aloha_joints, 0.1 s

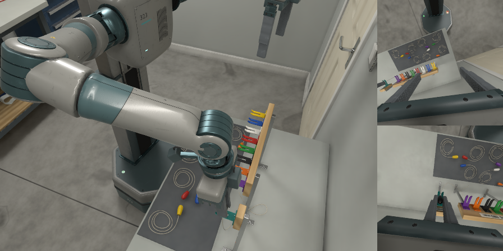R joints -53 130 42 86 -67 65 -168, 681 -446 1080, 17 4 -99, -20 98 0, 16. L joints 115 9 -81 77 -68 107 -107, 585 -23 1289, 0 0 -100, 0 100 0, 128. Torso joints 741. Camera 777 -734 1697, -38 56 -74, 83 55 -1
[2.001, 0.156, -1.415, 1.339, -1.194, 1.869, -1.866, 1.00, -0.924, 2.268, 0.728, 1.502, -1.175, 1.133, -2.935, 0.13, 0.741]

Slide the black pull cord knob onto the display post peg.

[2.002, 0.156, -1.414, 1.340, -1.194, 1.869, -1.865, 1.00, -0.942, 2.276, 0.729, 1.491, -1.176, 1.115, -2.939, 0.00, 0.741]
